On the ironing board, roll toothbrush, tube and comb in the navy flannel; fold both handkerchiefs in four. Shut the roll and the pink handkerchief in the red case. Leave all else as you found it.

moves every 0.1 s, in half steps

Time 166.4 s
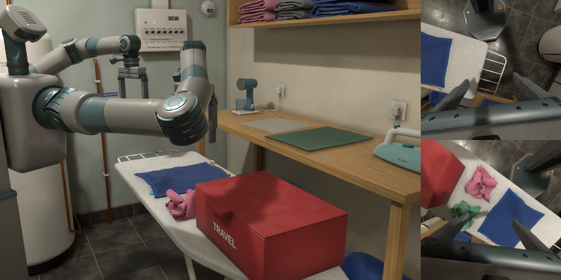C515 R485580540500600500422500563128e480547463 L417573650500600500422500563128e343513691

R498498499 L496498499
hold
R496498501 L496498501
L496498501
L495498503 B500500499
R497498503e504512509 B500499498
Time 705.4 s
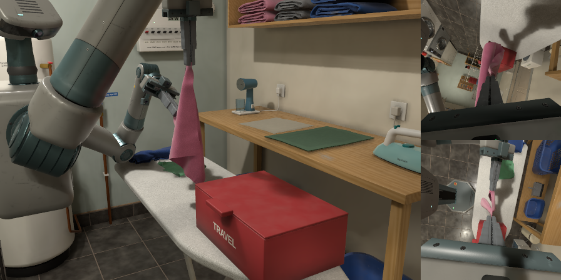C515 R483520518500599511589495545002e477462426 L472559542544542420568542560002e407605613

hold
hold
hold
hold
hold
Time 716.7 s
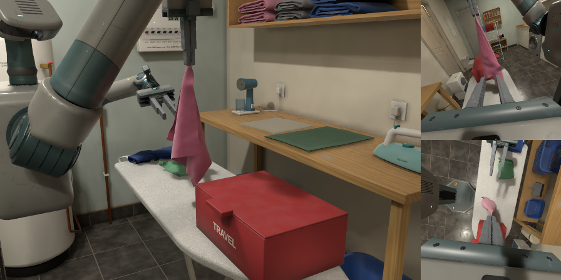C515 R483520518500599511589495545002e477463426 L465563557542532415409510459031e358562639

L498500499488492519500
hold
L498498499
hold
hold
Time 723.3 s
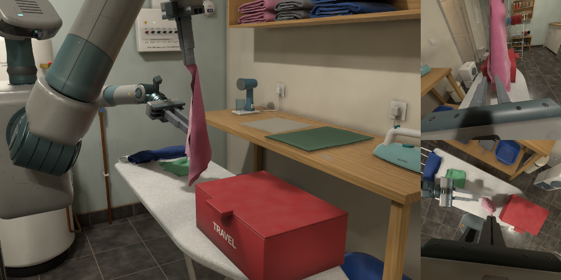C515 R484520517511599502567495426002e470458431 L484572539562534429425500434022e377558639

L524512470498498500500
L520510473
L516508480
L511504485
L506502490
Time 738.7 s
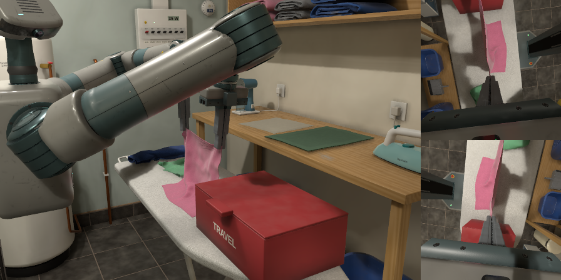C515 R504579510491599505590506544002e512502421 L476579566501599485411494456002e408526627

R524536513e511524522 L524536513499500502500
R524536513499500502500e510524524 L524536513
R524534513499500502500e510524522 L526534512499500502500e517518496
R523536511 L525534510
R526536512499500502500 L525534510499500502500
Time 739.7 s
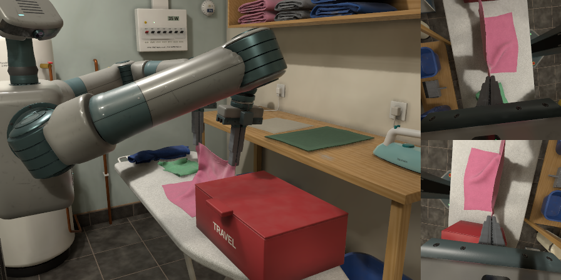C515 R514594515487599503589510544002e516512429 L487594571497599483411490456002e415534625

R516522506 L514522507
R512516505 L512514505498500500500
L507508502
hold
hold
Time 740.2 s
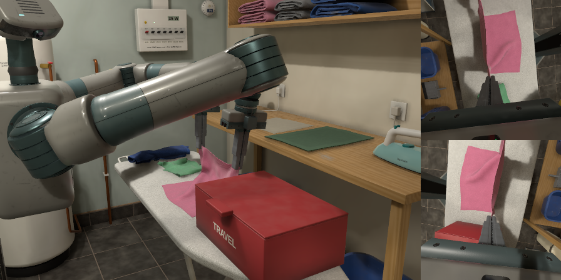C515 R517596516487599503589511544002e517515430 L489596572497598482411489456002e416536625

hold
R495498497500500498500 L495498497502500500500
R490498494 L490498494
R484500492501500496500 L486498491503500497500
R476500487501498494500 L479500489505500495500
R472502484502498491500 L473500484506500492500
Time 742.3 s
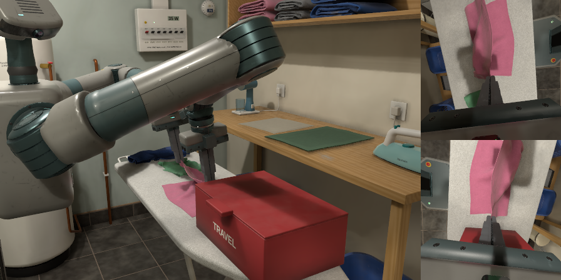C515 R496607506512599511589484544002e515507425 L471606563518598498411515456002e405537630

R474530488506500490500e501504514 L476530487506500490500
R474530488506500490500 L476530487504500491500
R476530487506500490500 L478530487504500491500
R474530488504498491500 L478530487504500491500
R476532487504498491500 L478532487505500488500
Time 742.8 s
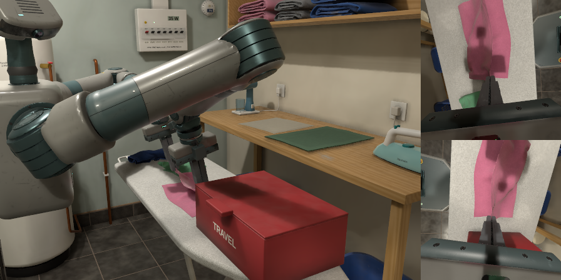C515 R492613504518597515587477543002e515509427 L466613561525597501413523457002e404541631

R476532487504500491500 L479532489505500488500
R477532489506500490500 L479532489505500488500
R479532489506500490500 L481532488506500490500
R479530491506500490500 L483530490506500490500
R484528492504500491500 L485526489504500493500
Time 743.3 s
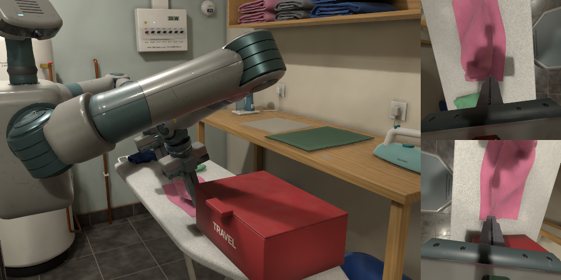C515 R488619502525595518585470543002e517514432 L462619559532595504415531458002e404547631

R486522493504500493500e504518524 L488520493502500493500
R488516495e502514518 L490514494
R493508496 L495510495501500498500
R495502497501500498500 L497504497
hold
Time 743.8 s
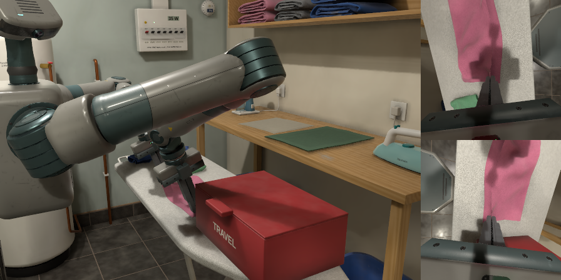C515 R486623501528594520584466542002e518517435 L461623558534594506416533458002e405550631

hold
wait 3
R497500497 L498498499
R495500497499500502500 L495498497
R492500494 L491498496499500502500
R490498494499500504500 L488498495497500505500
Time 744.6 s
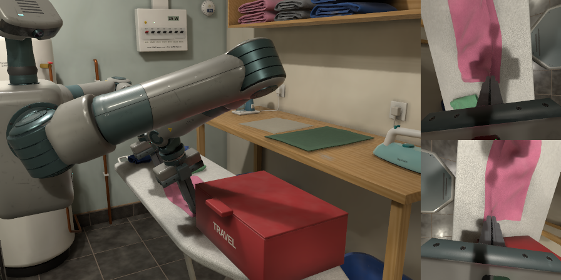C515 R485623501528594519584467542002e518517435 L461623558534594506416533458002e405550631

R490498494499500502500 L488498493
R490498494499500502512 L490498494497500503512
Le496494501
hold
hold
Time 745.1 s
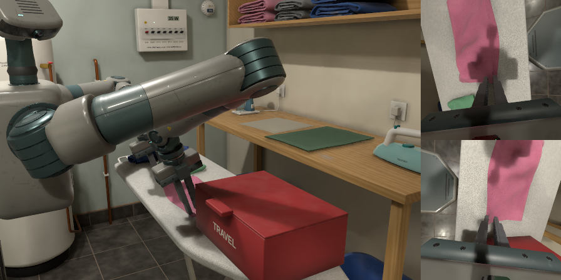C515 R484623500526595519585468542014e518517435 L459623557532595504415531457014e404549631

hold
hold
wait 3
R493500496499500502500 L493498496500500502500
R488500493497500505500 L488498493499500506500
R478498487495500512500 L476496487497502511500
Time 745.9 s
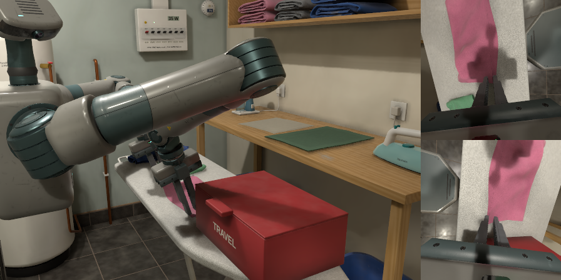C515 R483623500525595518585470543014e517517435 L458623557530595504414529457014e404549631

R471496482493500514500 L470494485493502514500
R464490480492502518500 L463490482490500517500
R462482480490502519503e497480486 L461482483490502519503
R472470486494504516500e492470483 L470470487493506514500
R484460494495506512500 L483460490498512509500
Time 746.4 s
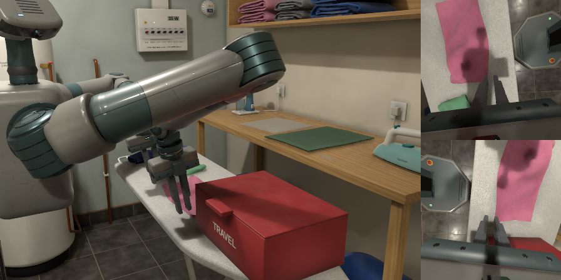C515 R478621497515598513588481543017e517514433 L452620554521598498411518457017e403546632

R494454499498508509500 L492454494501516504500
R501452504499508506500 L499452494503518503500
R506452507499508504500 L503452495502516501500
R508454508499506502503 L505452497502514501503
R510458508499506502500 L505456497502512501500
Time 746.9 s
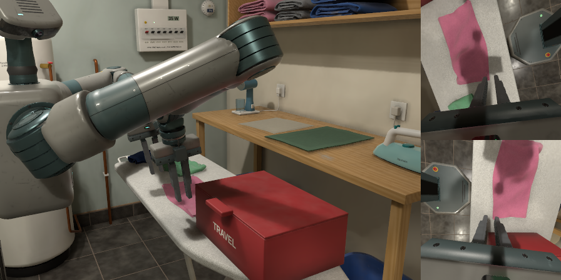C515 R478611498511599511591486538020e514507429 L452611553518598497407517468020e403540631

R510462508500506502500 L505462497502510501500
R510470506e492482485 L503470497e501476496
R507478504 L503478497500506500500
R505486503
hold
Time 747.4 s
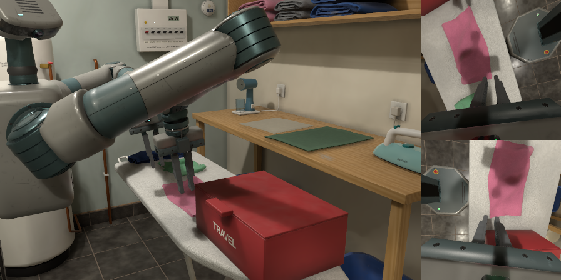C515 R480606499510599511592487536020e513503427 L453606553518598497405516472020e403535631

L500498498500500500500
hold
L498498499
L498498499
hold
R502498501500504502500 L500498498500504500500
R507498502499510502504 L499496496502508500504
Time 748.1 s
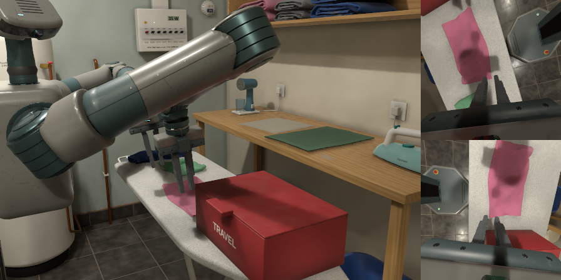C515 R480606499510599511592487536020e513503426 L453606553518598497405516473020e403535631

R514496507499518504500 L501496496504516501500
R519494512498526507504 L501494494504522501503
R525494517498534509500 L502494491506528501500
R528494522496540509504 L503494489506532501504
R529494526496542509500 L503494487507536502500
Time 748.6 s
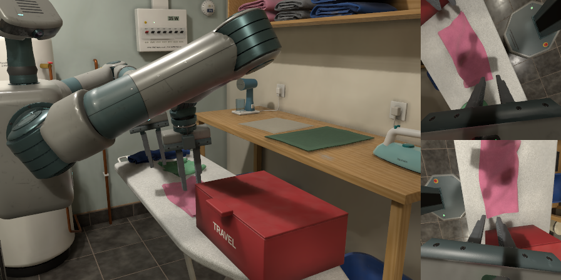C515 R484605502507599508598492519031e513504427 L453605552517599497402517488031e405534630

R529494528497544511503e500504518 L505494485507538502503
R527496528498544511500 L506496482509538502500
R525496529498544511504 L508496482508538500504e527490485
R524498529498544509500 L508496482508538500500
R522498532496544509503 L509498479507538502503
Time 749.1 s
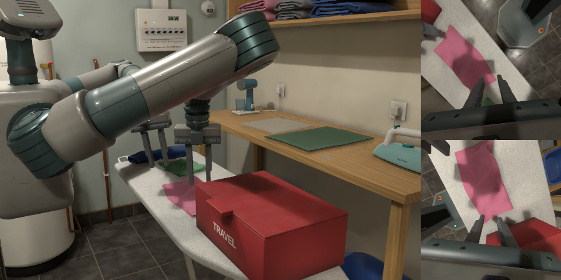C515 R489605507502600504600499492038e513505431 L455605550515599498402515511038e410533627

R520500532496544509500 L509498479507538502500
R519498535496544509503 L509500479507538502503
R519500537496546507500 L511500477509540502500
R516502539495546505500 L512502472509542502500
R515506544493546504500 L517504469507544504500
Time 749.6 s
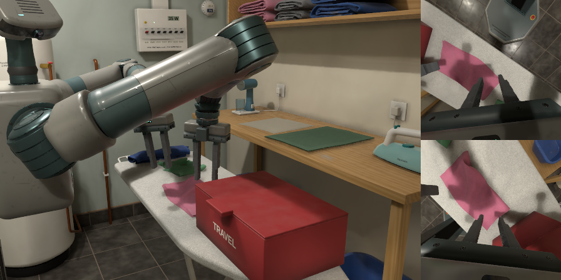C515 R494605515496600501591504459044e513506437 L457605545513599500409512541044e417532623

R514508548493544504505 L519508467507544504505
R510512551493544504500e489506566 L523512466507546504500e550502467
R507514554493544504503e488508569 L524514463507546504503
R505516554492544502500e488510569 L524516463507544504500
R501518553492546502503 L524518463507544504503
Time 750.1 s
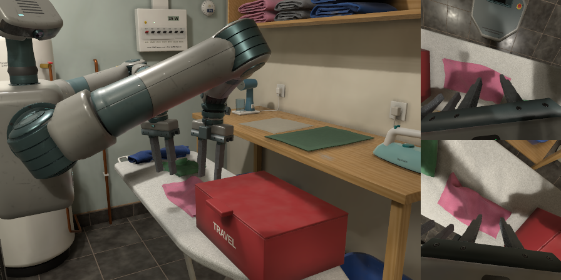C515 R496608525493600497575504433052e512508449 L462607539510600501426507567052e427532617

R498520550492546502500 L524522463507544504500
R493522547493544504500 L525524465507544502500
R488528542495538503500 L525528465507540502500
R483534539496532501500 L523532468506532501500
R482542535498524500500 L522540470504524501500
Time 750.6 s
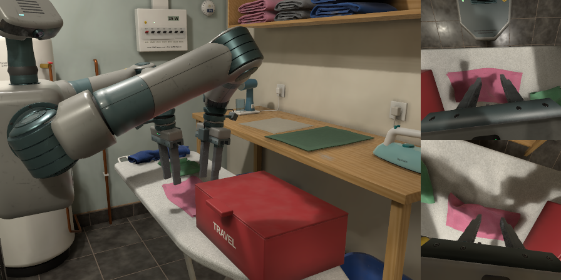C515 R495612534489599494554501416055e509511461 L466612533508600503446502584055e436535609

R483548531498518499500 L518548473502518501500
R487548524500512500500 L514550480500512500500
R491546514500508498500 L507548486500508500500
R495538505 L502540493
R496528501 L501530496
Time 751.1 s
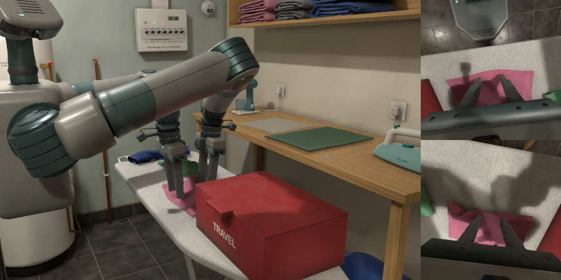C515 R493622540489599494545500411055e509516468 L470622529507600504455500589055e441542606

hold
hold
L498502499
L498500499
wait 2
R500500498 L497500497
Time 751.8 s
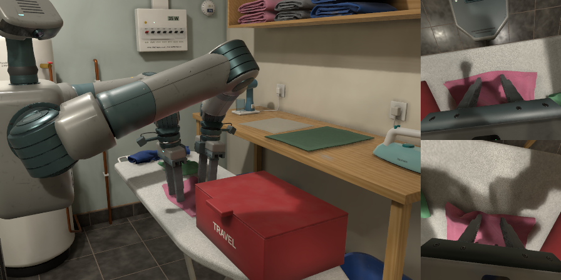C515 R493624540489599494544500410055e509517468 L470624528508600504455500590055e441544606

R502502500 L493502496
R502504500 L493504496
R500506500 L493504496
R498506499 L497506497
R498508499 L498506499
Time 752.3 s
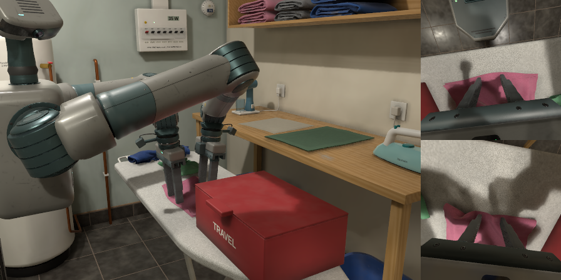C515 R493625540489599494544500410054e509518469 L469625528508600504455500589055e441545606

L500506498
L500508498
R500504498 L498506499
hold
L498504499
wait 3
R498504499500500500494 L498504499500500500493
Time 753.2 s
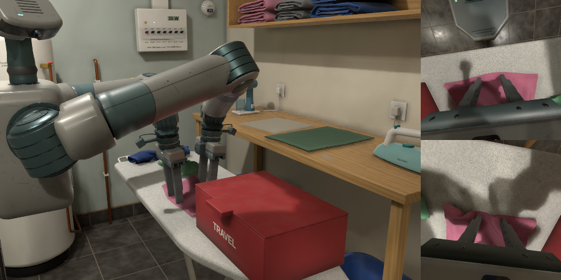C515 R493625540489599495544500410054e509518469 L469625528508600504455500589055e441545606

hold
hold
hold
R500502498500500500492 L498504499500500500492
hold
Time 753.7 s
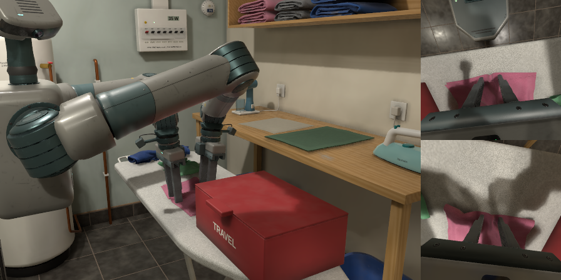C515 R493625540489599495544500410041e509518469 L469625528508600504455500589041e441545606

R500504498
hold
R500504498500500500492 L500504498500500500493
hold
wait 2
R499504496498500500493 L498504500500500500492
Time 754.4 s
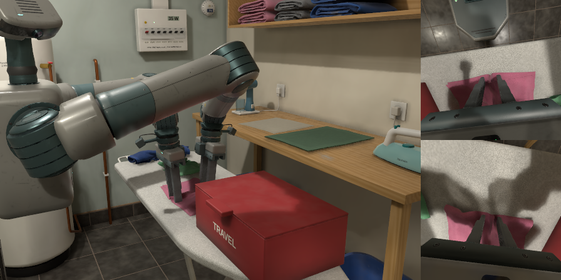C515 R493625540489599495544500410034e509518468 L469625528508600504455500589035e441545606

hold
hold
hold
R499504496500500500492 L498504499500500500493
hold
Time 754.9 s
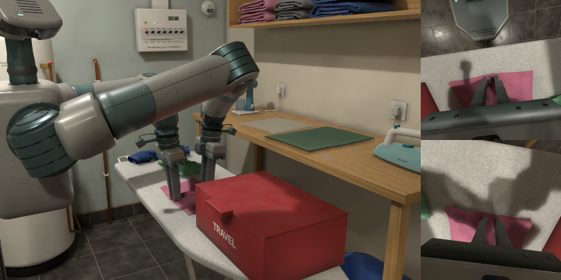C515 R493625540489599495544500410020e509519469 L469625528508600504455500589021e441545606

L500504498
hold
R499504496498500500492 L500504498500500500492
hold
hold
hold
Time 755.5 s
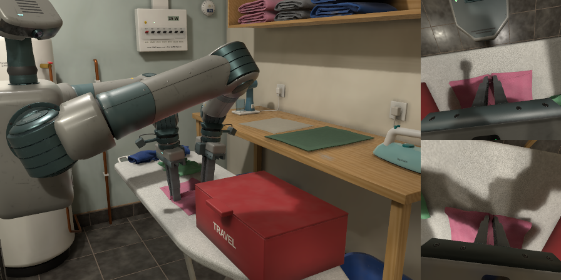C515 R493625540489599495544500410013e509519469 L469625528508600504455500589014e441545606

R499504496500500500494 L498504499500500500494
hold
hold
hold
L498504499500500500495
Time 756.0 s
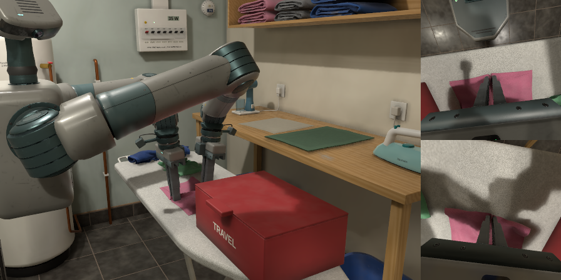C515 R493625540489599495545501410007e509519468 L469625528508600503455501589010e441545606

hold
hold
hold
hold
hold
hold
hold
hold
hold
hold
hold
hold
hold
hold
hold
hold
hold
hold
hold
hold
R501506496
hold
R501504496
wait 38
R499502496 L498502499
R501498496 L498498499
R501492496 L498492499
R501484498 L498484499502502501500
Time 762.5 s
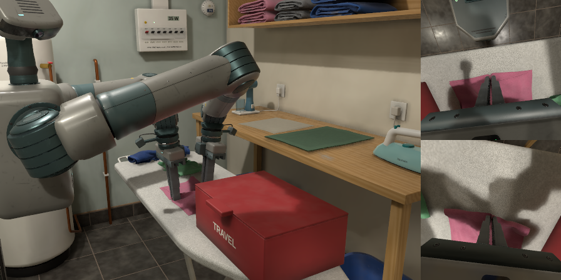C515 R493625540489599495545500410007e509519468 L469625528508600503455501589006e441545606

R500474498 L498474499502502501490
R498468499500500498495 L497468497
R498466499 L499466496
R500466498 L500466498
R500466498 L500466498
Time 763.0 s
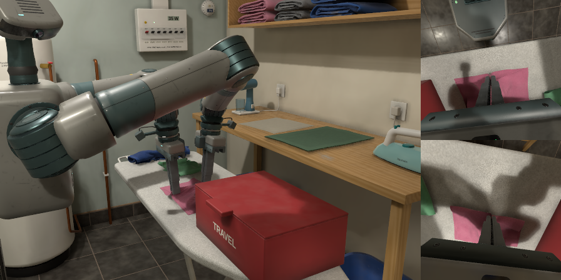C515 R493619540489599495545500410002e509515467 L469619528508600504456500590005e441541605

R501468498 L498468499
R500470498 L498468499
R500472498498502500500 L498472499
R500476498 L498476499
R500482498 L498484499500500502500
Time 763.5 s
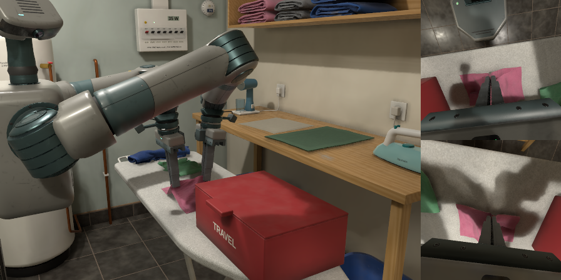C515 R493614540489599494544499410002e508512466 L469614528508600504456499590005e440537605

hold
hold
hold
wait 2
R500494498 L498492499
R500488498 L499486496
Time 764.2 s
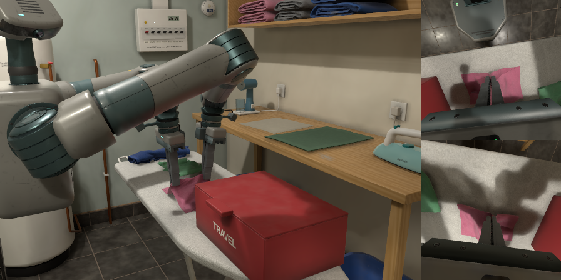C515 R493613539489599494544499410002e508512466 L469613528507600505456499590005e440536605

R500478498 L499478496
R499470496 L499470494
R499462496502498500500 L501462494
R501456496 L501456494
R501452494 L501454494
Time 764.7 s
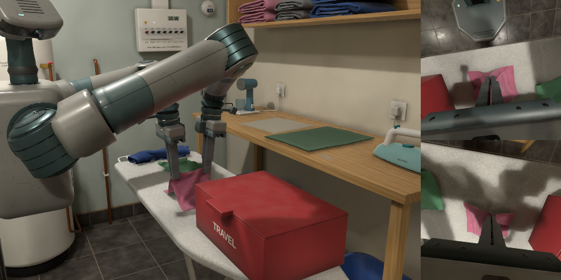C515 R493607539489599494544500410002e507509464 L469607527507600505456499590005e440533605

R501450494 L501450494500500498500e493466498
R501450494 L500450492
R501450496 L500450492
R501450494 L500450492
R501452496 L501450494
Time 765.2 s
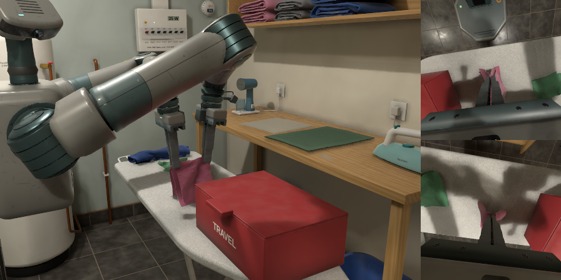C515 R494597538489599494544500410002e506504461 L470597526508600504456500590005e439526604

R501454496 L499454494
R501458496 L499460494
R499468496 L499468494
R499476496 L499476496
L499484496
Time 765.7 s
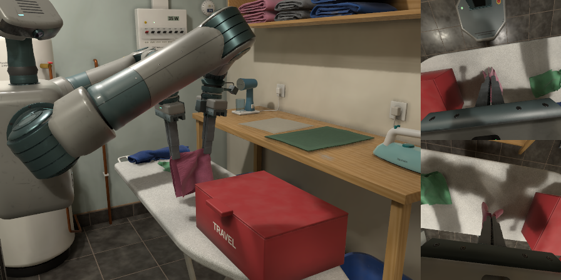C515 R494591538489599494544500410002e505501459 L470590526508600504456500590005e439521603

hold
hold
hold
hold
hold
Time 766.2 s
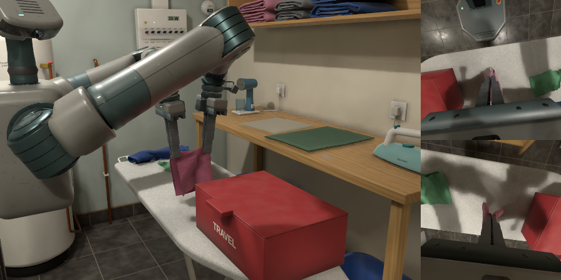C515 R494590538489599494544500410002e505500459 L470589525508600504456500590005e439521603

hold
hold
R498498499502500500500
hold
hold
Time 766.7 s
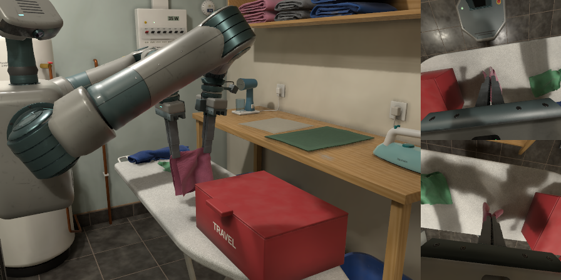C515 R494590538489599495544500410002e505500459 L470589525508600504456500590005e439521603

hold
hold
hold
hold
R500498498 L498498499
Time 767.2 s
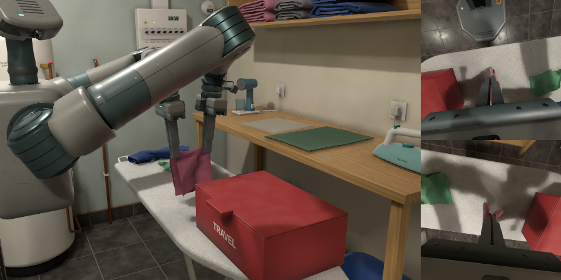C515 R494590538489599495544501410002e505500459 L470589525508600504456500590005e439521603

hold
hold
hold
hold
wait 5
R501498496 L499498494
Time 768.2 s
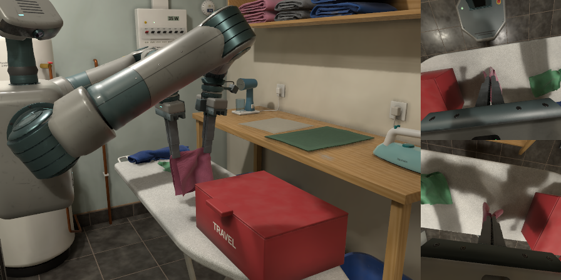C515 R494590537489599495544501410002e505500459 L470589526508600504456500590005e438521603

R502496491 L502498489
R506496484 L506496482498498500500
R511496477 L509496477
R513494470e505494476 L511496471
R516494465 L514496466500500500500
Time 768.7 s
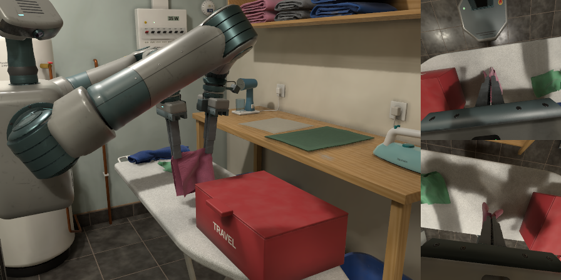C515 R496589535489599495544501410002e506500456 L472589523508600504455500589005e441521600

R518494463 L515496461
R517496461 L515494459e527494465
R519496460 L517496461e523492468
R517496461 L515496461
R517494461500500498500 L515496461
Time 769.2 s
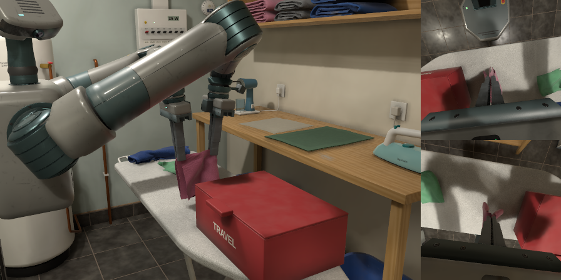C515 R499589528489599495544501410002e507499448 L475589516508600504455500590005e446519593

R516496465 L514498464
R511500477 L507502476498500499500
R502508493497500497500 L500508492495500497500
R493514512495500497500 L492514510493500498500
R488518526 L485518524
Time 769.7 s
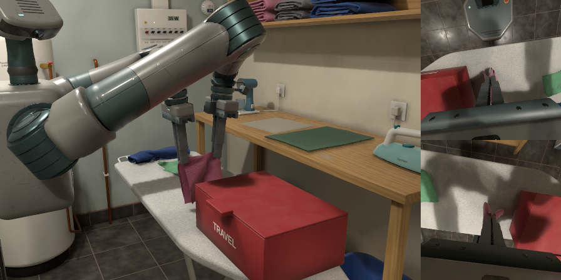C515 R501590523490599494544499410002e508499445 L477590511509600503455502589005e448520591

R483520531495500497500 L481522531496500499500
R483522531 L481522531496500499500
R483522531497498497500 L480522529496500499500
R485522530497498497500 L482522529496500499500
R483522531495498497500 L480522529495500497500
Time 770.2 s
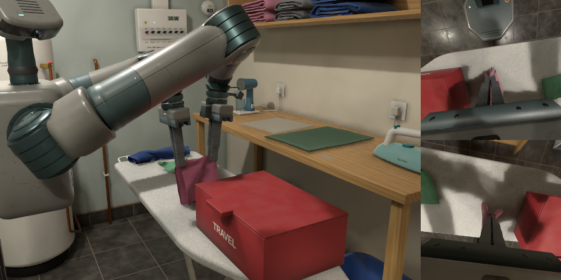C515 R498594529491599491545496411002e507501454 L474594517510600499455505589005e443524598

R485522530495500495500 L480522529495502497500
R484520528493500496500 L482520529493502496500
R484520528493500496500 L482520529493502498500
R482520529493498496500 L482520529493500498500
R484522528493498496500 L482522529493500498500
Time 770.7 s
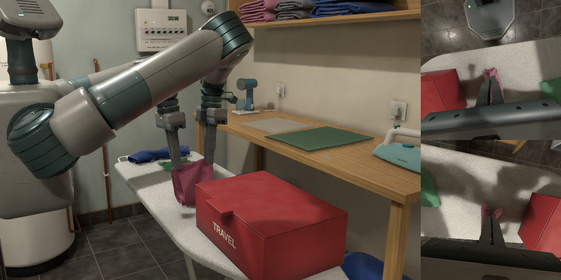C515 R495598535493599486545491411002e504503464 L471598523512599495456510589005e437530607

R484522528493498496500 L482522527493500496500
R484522528493498496500 L483524525491502496500
R486524526493500496500 L483524525491502496500
R486524526492500494500 L483524525491502496500
R487526524492498494500 L485526524491500496500e456528537
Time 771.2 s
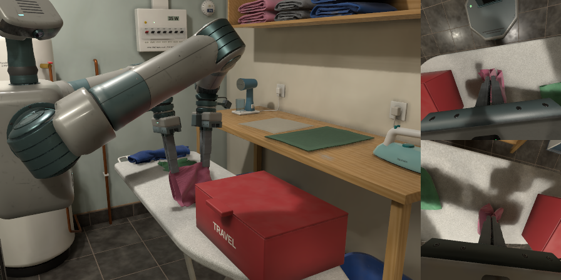C515 R492603541496598481546485412002e501506474 L468603529515598489457516589005e430536615

R487526524492498494500 L485526524493500496500e456528537
R487528522493498496500 L485528522491500496500
R487528522493498496500 L484528520491500496500
R488530519493498496500 L486528520491502496500
R489528521492498494500 L486530520491502496500
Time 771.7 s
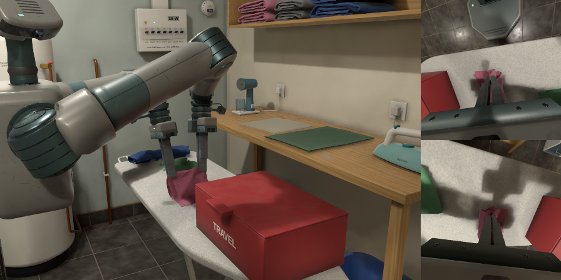C515 R490609546499597475546478414002e497511484 L466609534518597483458523588005e421542623

R488530519492500494500 L488530519491502496500
R488530519490500494500 L488530517491500496500
R490532517490498494500 L488532517493500496500
R490530517490498494500e480542544 L488532517493500496500
R490530517492498494500e487552540 L488532517491502496500
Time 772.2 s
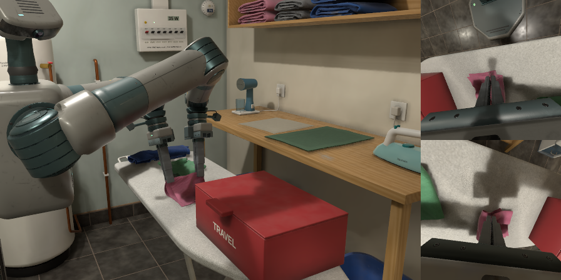C515 R488615550503595469546471416002e492517493 L464616538521595477459529586005e411550628

R490530517492498494500e487554538 L488530517491502496500
R492528516492498494500e485554539 L489528515491502496500
R493524514493498496500e484550537 L491524513490500494500
R492520510493500496500e486544528 L490520511493500496500
R496514507495500497500e493540520 L493514506
